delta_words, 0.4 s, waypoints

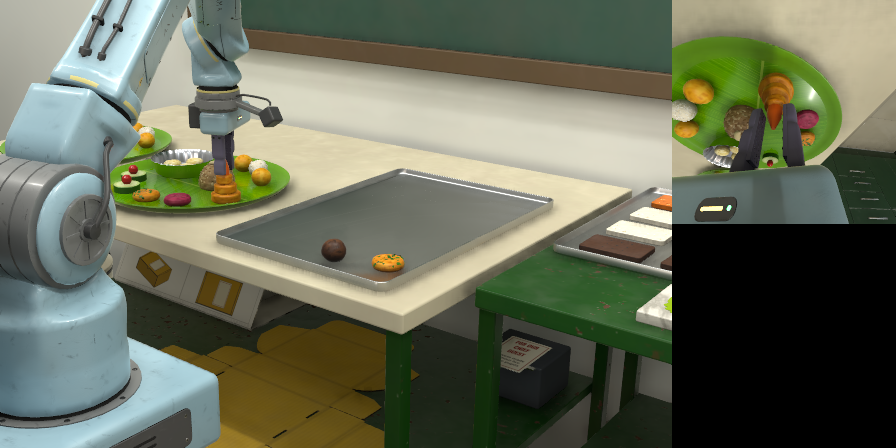R -174 372 1386, 0 100 0, -27 0 -96, 21. Camera 435, 0 32 95, 100 0 0

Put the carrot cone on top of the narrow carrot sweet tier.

R up 43 near 8 tipaway 0 open 40
